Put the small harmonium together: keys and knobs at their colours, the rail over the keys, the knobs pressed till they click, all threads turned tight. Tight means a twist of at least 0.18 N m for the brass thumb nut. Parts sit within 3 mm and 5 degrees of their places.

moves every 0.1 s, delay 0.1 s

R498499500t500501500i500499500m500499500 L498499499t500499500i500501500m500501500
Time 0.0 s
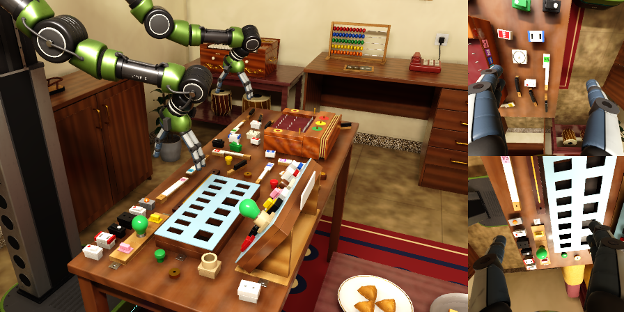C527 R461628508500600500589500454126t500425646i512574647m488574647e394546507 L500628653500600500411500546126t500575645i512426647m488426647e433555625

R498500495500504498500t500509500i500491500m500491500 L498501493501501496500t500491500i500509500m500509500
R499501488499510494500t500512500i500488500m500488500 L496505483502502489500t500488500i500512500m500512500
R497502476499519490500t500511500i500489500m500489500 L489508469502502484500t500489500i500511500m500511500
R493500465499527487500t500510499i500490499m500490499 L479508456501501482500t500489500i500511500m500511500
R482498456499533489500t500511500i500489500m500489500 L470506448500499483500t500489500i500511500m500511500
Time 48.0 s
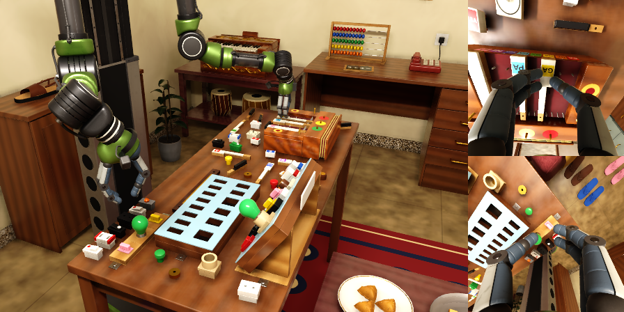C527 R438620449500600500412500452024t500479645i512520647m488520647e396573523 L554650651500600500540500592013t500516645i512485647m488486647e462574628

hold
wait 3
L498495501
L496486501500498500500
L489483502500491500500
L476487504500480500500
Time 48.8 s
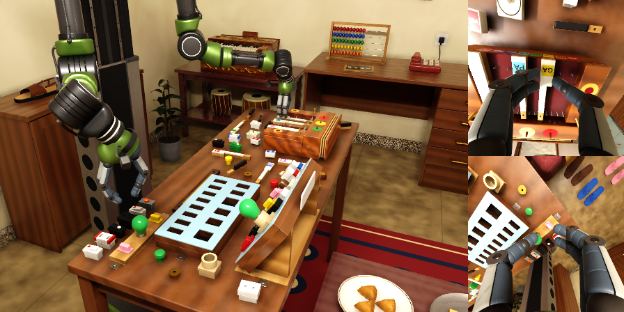C527 R438620449500600500412500452024t500479645i512520647m488520647e396573523 L553647651500600500539500592018t500518645i512483647m488483646e461574628

L464496506500470500500
L456504507500463500500
L454509507500460500500
L452512507500458501500
L453513508500458501500
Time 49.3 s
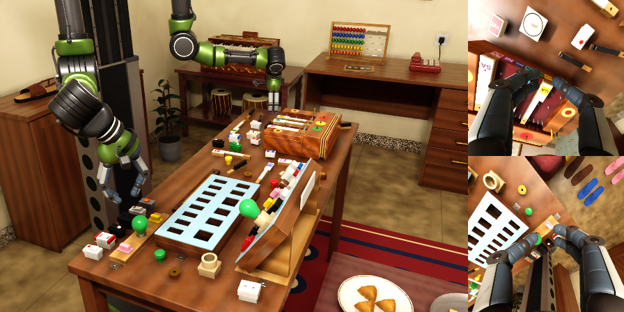C527 R438620449500600500412500452024t500479645i512520647m488520647e396573523 L539647653501600500498500600018t500518645i512483647m488483646e454574628

L452513507500458501500
L453513507500459501500
L452514507500459501500
L454514507500460500500
L456514507500462500500
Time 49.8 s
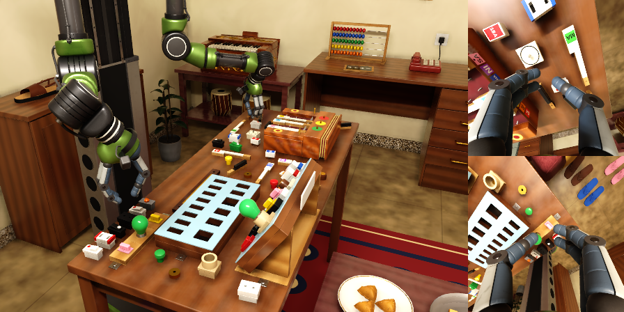C527 R438621449500600500412500452024t500479645i512520647m488520647e396573523 L518652656501600500439500579018t500518645i512483647m488483646e447574626

L463513506500468500500
L471513505500475501500
L481510503500484501500
L489506502500491501500
L495503501
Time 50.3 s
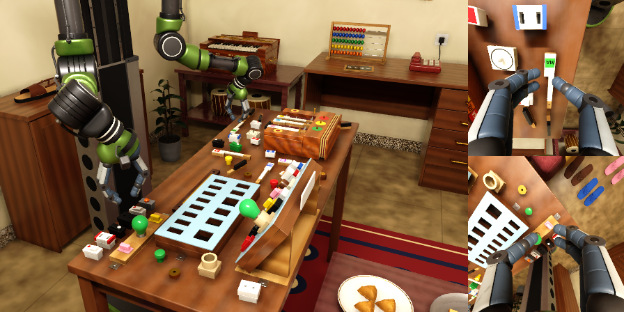C527 R438621449500600500412500452024t500479645i512520647m488520647e396573523 L503658659500600501410500544018t500518645i512483647m488483646e443573623

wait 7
L500500501
hold
hold
L500507502
L500513502
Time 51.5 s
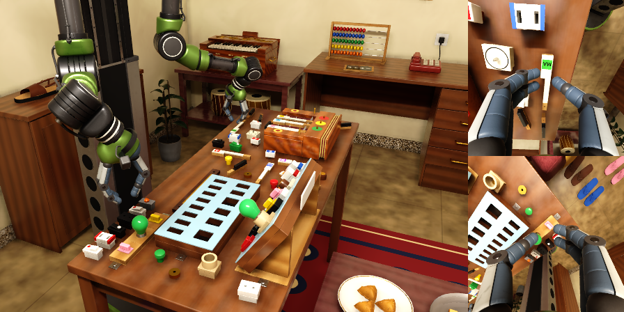C527 R438621449500600500412500452024t500479645i512520647m488520647e396573523 L502659659500600500409500542018t500518645i512483647m488483646e443573623

L499518502499499499500
L499518501
L499516501
L499513501500500500500
L499508501
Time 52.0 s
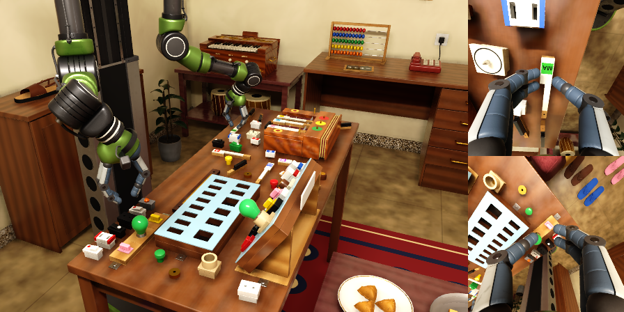C527 R438621449500600500412500452024t500479645i512520647m488520647e396573523 L503666659500600500409501541018t500518645i512483647m488483646e445574624

hold
hold
hold
L500500501t500497500i500504500m500504500
Lt500496500i500505500
Li500505500m500505500
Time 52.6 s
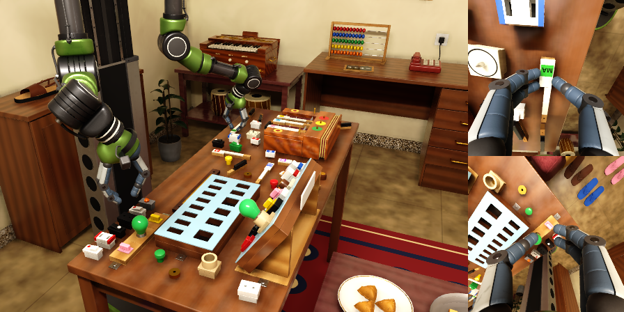C527 R438621449500600500412500452024t500479645i512520647m488520647e396573523 L502668659500600500409500541016t500517645i512484647m488484646e446574624

Lt500496500i500505500m500505500
Lt500496500i500500499m500505500
Lt500496500i500499500m500505500
Lt500496500m500505500
L499501500t500499500i500501500m500501500
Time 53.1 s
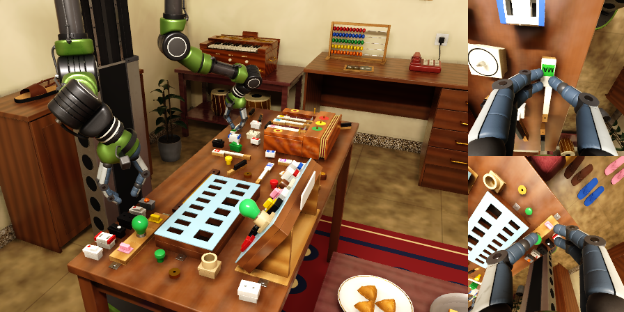C527 R438621449500600500412500452024t500479645i512520647m488520647e396573523 L503668659500600500409500541007t500512645i512487646m488489647e446574624

Lt500496498i500504499m500503498
Lt500494497i500506498m500505497
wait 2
L499495500
L499490500
L499485501
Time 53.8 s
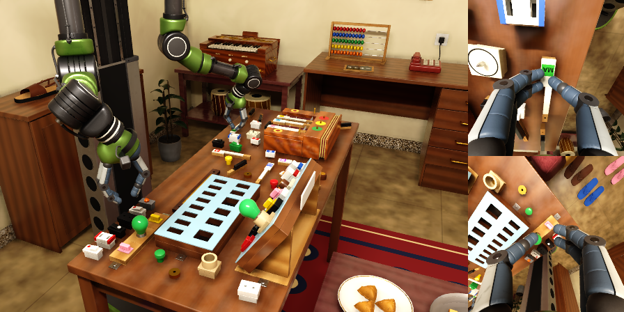C527 R438621449500600500412500452024t500479645i512520647m488520647e396573523 L503668659500600500409500541006t500512645i512489646m488489647e446574624

L499485501
L499490501
hold
hold
L500499501
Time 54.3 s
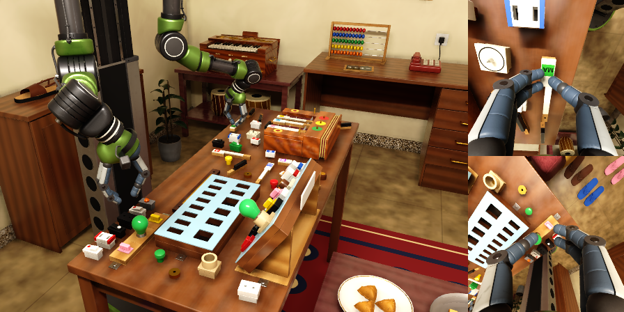C527 R438620449500600500412500452024t500479645i512520647m488520647e396573523 L502663659500600500409500541006t500512645i512489646m488489647e444573623

hold
hold
L500490500500501500500
L502479500500502500500
L507465498500507500500
L514457497500514500500
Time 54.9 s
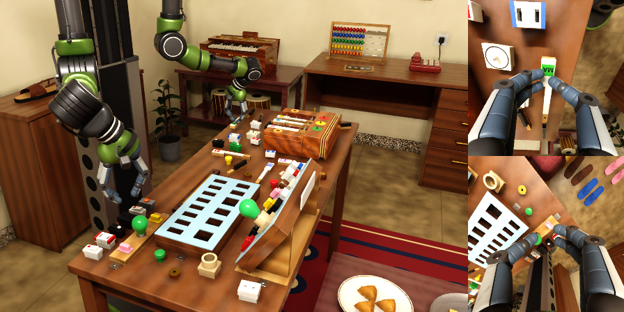C527 R438620449500600500412500452024t500479645i512520647m488520647e396573523 L503658659500600500409500542006t500512645i512489646m488489647e443573623

L525458493500524500500
L535465491500532500500
L541476490500537500500
L543484489500540500500
L543490489500540500500
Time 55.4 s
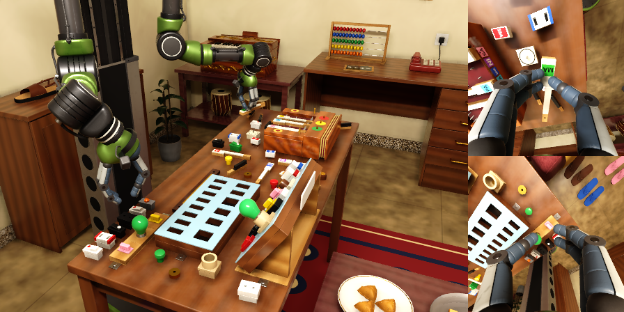C527 R438621449500600500412500452024t500479645i512520647m488520647e396573523 L516643655500600500434500575006t500512645i512489646m488489647e444573625

L543492489499540500500
L543492489499540499500
L543492489500541499500
L543492489500541499500
L542494489500540499500
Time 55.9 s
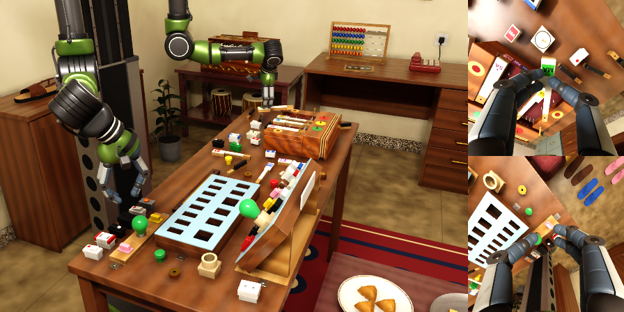C527 R438620449500600500412500452024t500479645i512520647m488520647e396573523 L535639650500600500490500600006t500512645i512489646m488489647e451574628

L541496489500538499500
L537499490500534499500
L526507493500524499500
L513514497500513499500
L504513499
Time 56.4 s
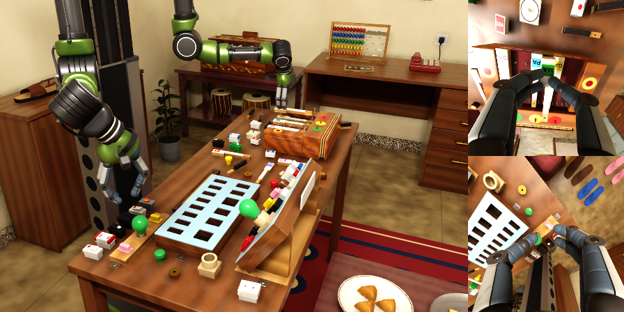C527 R438621449500600500412500452024t500479645i512520647m488520647e396573523 L551640646500600500539500592006t500512645i512489646m488489647e458574628

L500508501
L499503501
hold
hold
hold
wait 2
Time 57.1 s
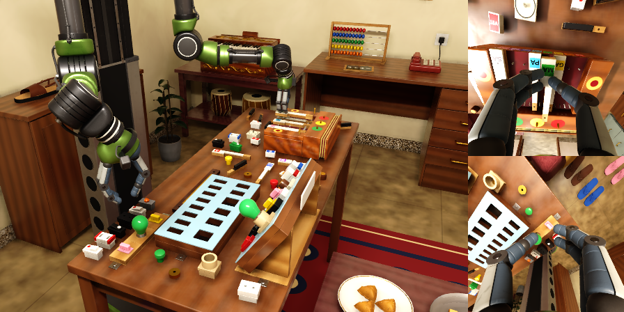C527 R438621449500600500412500452024t500479645i512520647m488520647e396573523 L552643646500600500541500591006t500512645i512489646m488489647e459574628

hold
L498505501499501500500
L498510501499501499500
L498513501499501499500
L498512501
L499510500
L499509500
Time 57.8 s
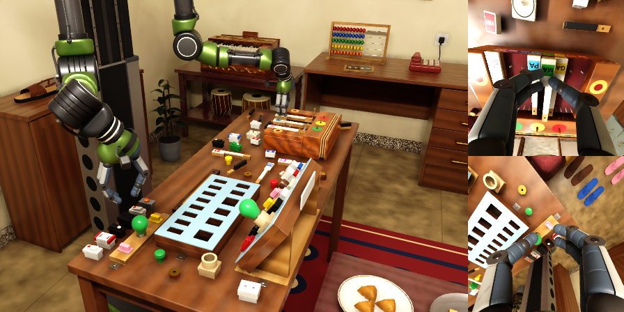C527 R438620449500600500412500452024t500479645i512520647m488520647e396573523 L551647646501600499542501591006t500512645i512489646m488489647e459574628

hold
hold
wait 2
Lt500495498i500503499m500504498
Lt500499499i500499500m500500499
Lt500504500i500496500m500496500
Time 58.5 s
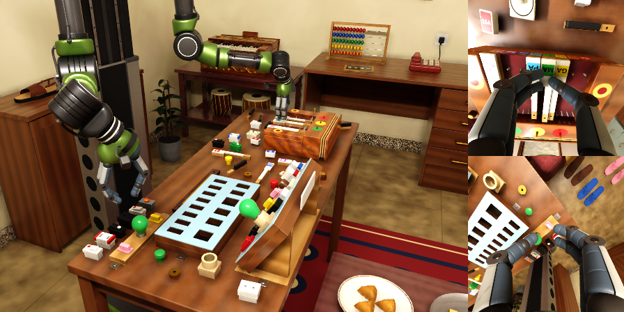C527 R438620449500600500412500452024t500479645i512520647m488520647e396573523 L551649646501600499542501591006t500512645i512489646m488489646e459574628

Lt500506500i500494500m500494500
Lt500506501
hold
hold
hold
L499495500
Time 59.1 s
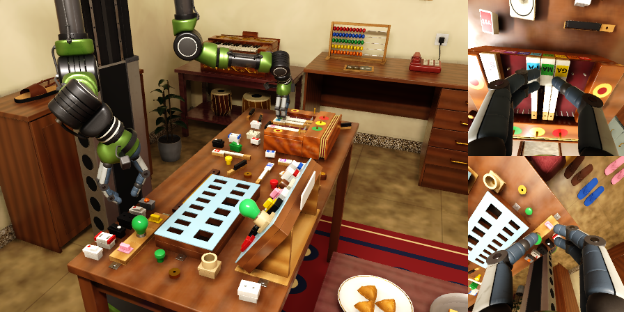C527 R438621449500600500412500452024t500479645i512520647m488520647e396573523 L551649646501600499542501591018t500518646i512483646m488483646e459574628

L499486498
L499481487500499500500
L499482471500498500500
L498488455500496500500
L498494445500496501500
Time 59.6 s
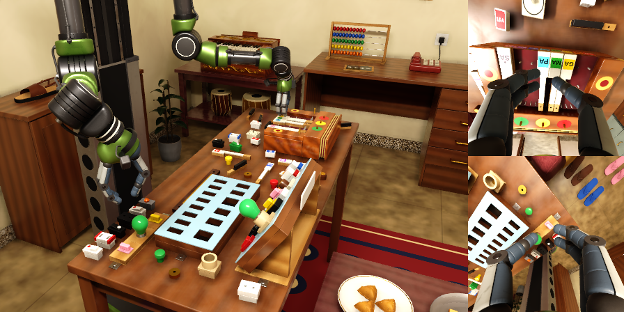C527 R438620449500600500412500452024t500479645i512520647m488520647e396573523 L551644640501600499540500592018t500518646i512483646m488483646e458574628

L498498440500495501500
L498501438500495501500
L497503438500495500500
L497503438499495500500
L497506439499495501500
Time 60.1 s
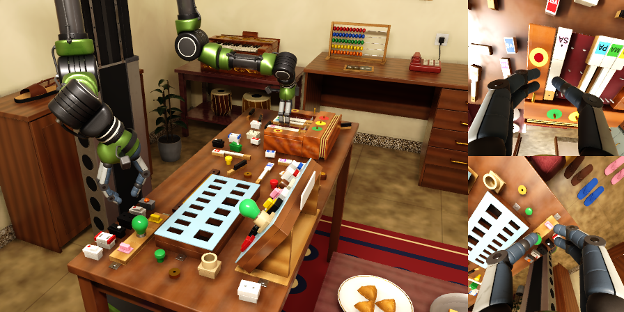C527 R438621449500600500412500452024t500479645i512520647m488520647e396573523 L550643613501600500533500594018t500518646i512483646m488483646e463574626

L498511440499495501500
L498519446500496501500
L498529455500497500500
L498532469499498500500
L498530483499498500500
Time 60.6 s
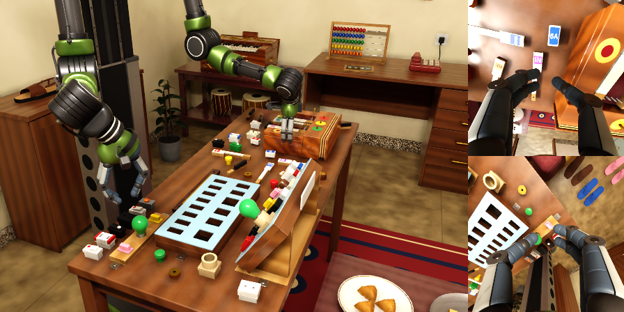C527 R438621449500600500412500452024t500479645i512520647m488520647e396573523 L549651589500600501527499596018t500518646i512483646m488483646e473572617

L499522493
L499513499
hold
hold
hold
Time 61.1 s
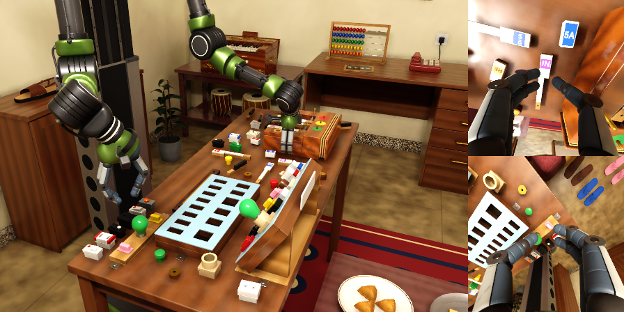C527 R438620449500600500412500452024t500479645i512520647m488520647e396573523 L549659586500600500526500597018t500518646i512483646m488483646e478571614

hold
L500500500
hold
hold
L499499501
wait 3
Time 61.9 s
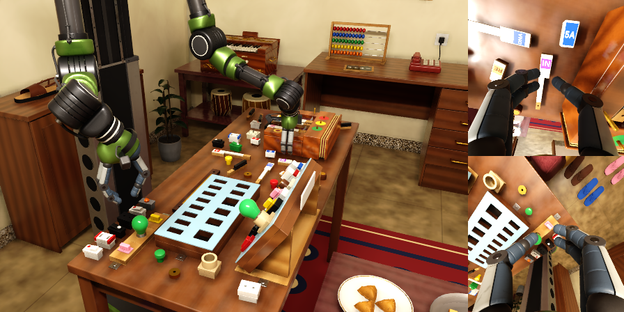C527 R438621449500600500412500452024t500479645i512520647m488520647e396573523 L549659586500600500526500597018t500518646i512483646m488483646e478571614

hold
L499506500500502500500
L499512499500504500500
L499517499500504500500
L499518499500503500500
L499517500
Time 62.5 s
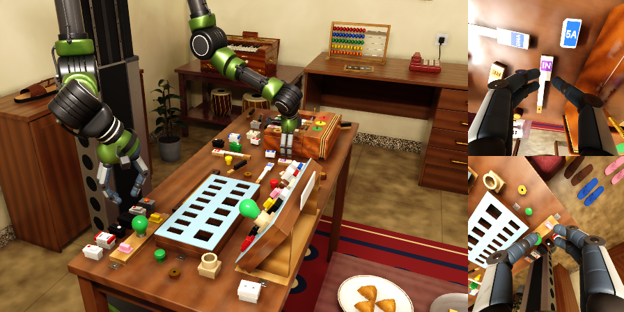C527 R438621449500600500412500452024t500479645i512520647m488520647e396573523 L549662586500600500529500596018t500518646i512483646m488483646e479570613

L500513500
L499508501
hold
hold
hold
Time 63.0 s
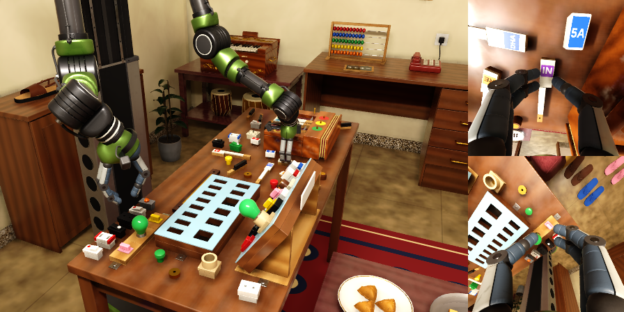C527 R438621449500600500412500452024t500479645i512520647m488520647e396573523 L549668585500600500530500595018t500518646i512483646m488483646e481569611

Lt500495500i500503500m500504500
Li500504500
Lt500495500m500505500
Lt500494500i500504500m500505500
Lt500494500i500504500m500505500
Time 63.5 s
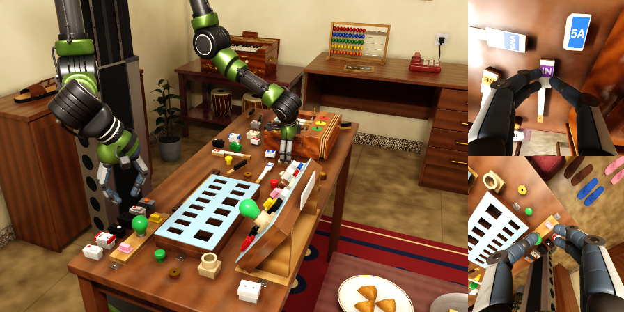C527 R438621449500600500412500452024t500479645i512520647m488520647e396573523 L549668585500600500530500595010t500514646i512486646m488486647e481569611

Lt500494500i500504501m500505500
Li500501500m500501500
Lt500496498i500502499m500503498
Lt500493496i500504497m500506497
Li500505497
hold
Li500505498
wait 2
L500495501
L500489501
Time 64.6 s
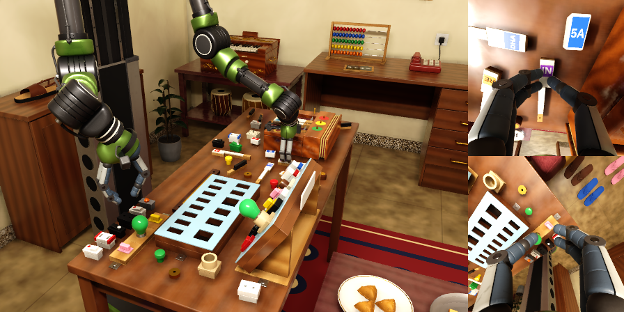C527 R438621449500600500412500452024t500479645i512520647m488520647e396573523 L549668585500600500530500595006t500510646i512487646m488487647e481569611

L500485501
L499485501
L499489501
hold
hold
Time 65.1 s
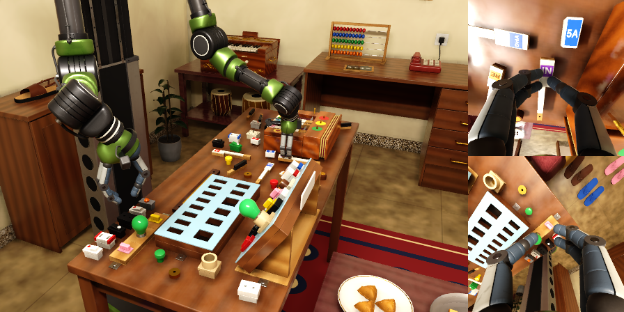C527 R438621449500600500412500452024t500479645i512520647m488520647e396573523 L549663586500600500530500595006t500510646i512487646m488487647e479570613

hold
L499489500
L499477501
L499463501
L499452504
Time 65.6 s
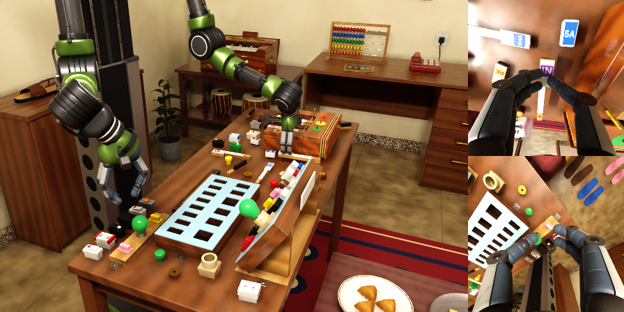C527 R438621449500600500412500452024t500479645i512520647m488520647e396573523 L549658586500600500530500595006t500510646i512487646m488487647e477571614

L498446511500501500500
L497445521500502500500
L495453536500503500500
L494464548500503499500
L493478558500504499500
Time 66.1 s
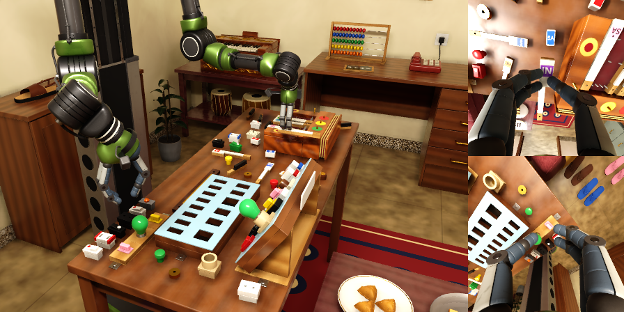C527 R438621449500600500412500452024t500479645i512520647m488520647e396573523 L548636594500600499533500594006t500510646i512487646m488487647e469573620

L493489563500504499500
L492497565500505499500
L492503563500505499500
L492511556500504499500
L494519546500503499500
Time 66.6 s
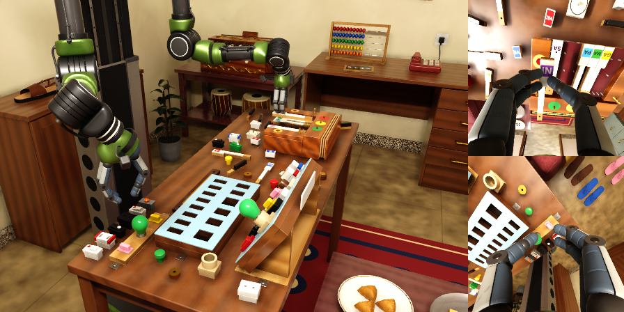C527 R438620449500600500412500452024t500479645i512520647m488520647e396573523 L545633620501600498539501592006t500510646i512487646m488487647e456574628

L496524530
L498524515
L499517505
L499510501
hold
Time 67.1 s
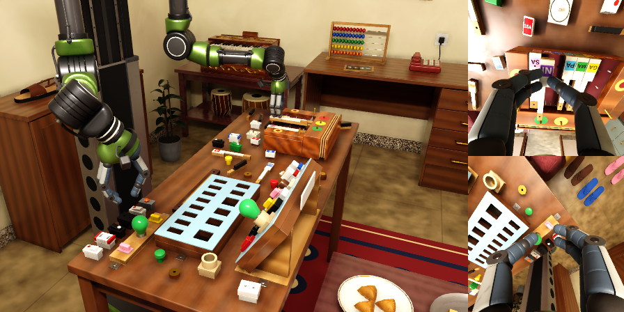C527 R438621449500600500412500452024t500479645i512520647m488520647e396573523 L544642630502600498541501591006t500510646i512487646m488487647e452574629

hold
hold
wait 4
L499506501
L499512501
L499514501
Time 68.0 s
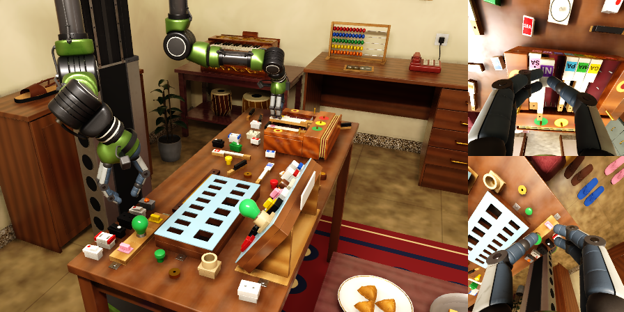C527 R438621449500600500412500452024t500479645i512520647m488520647e396573523 L544643630502600499541501591006t500510646i512487646m488487647e452574629

L500512501
L500510501500500499500
L500508501
L499506501
hold
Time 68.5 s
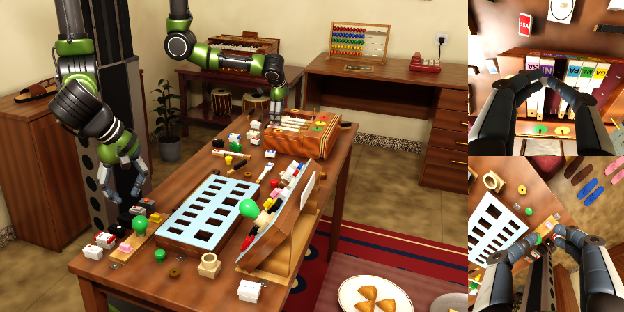C527 R438621449500600500412500452024t500479645i512520647m488520647e396573523 L544648630503600499541500591006t500510646i512487646m488487647e452574629

hold
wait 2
Lt500496498i500503499m500504498
Lt500503499i500499500m500499499
Lt500507500i500496500m500496500
Lt500508500m500495500
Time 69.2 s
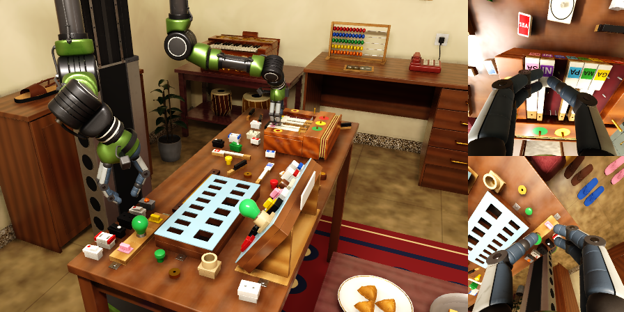C527 R438621449500600500412500452024t500479645i512520647m488520647e396573523 L544649630503600499541500591006t500511645i512487646m488487647e452574629

hold
Lm500498500
Lt500501500
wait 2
L499498500
L499490498500502500500
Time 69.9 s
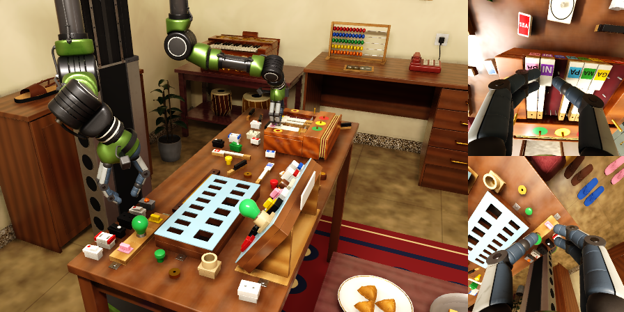C527 R438621449500600500412500452024t500479645i512520647m488520647e396573523 L544649630503600499541500591018t500518645i512483646m488483647e452574629

L498482494500505500500
L495482481501516500500
L491488467501527500500
L489497456501536501500
L488503450501540500500
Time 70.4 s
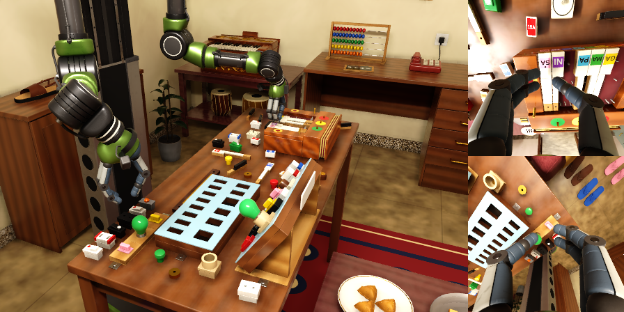C527 R438620449500600500412500452024t500479645i512520647m488520647e396573523 L542644622502600499560499580018t500518645i512483646m488483647e449574630

L487506448501542500500
L487508447500543500500
L487509447500543501500
L487509447500543501500
L487510446499543501500
